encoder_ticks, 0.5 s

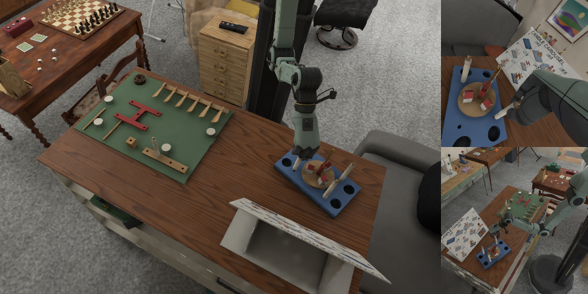R joints -25 18 106 -1 -87 0, 609 265 1032, 0 0 -100, 91 41 0, 3, tips 20 40 148, 21 71 150, 8 54 76, -14 51 67. Torso joints 759. Base. Camera 1226 194 1851, -53 -20 -82, -38 92 2
1764,2257,3255,2042,1055,2053,3,20,40,148,21,71,150,8,54,76,-14,51,67,759,0,0,2048

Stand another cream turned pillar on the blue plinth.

1764,2249,3258,2042,1070,2053,0,21,48,147,22,63,148,8,53,77,-13,51,68,759,0,0,2048
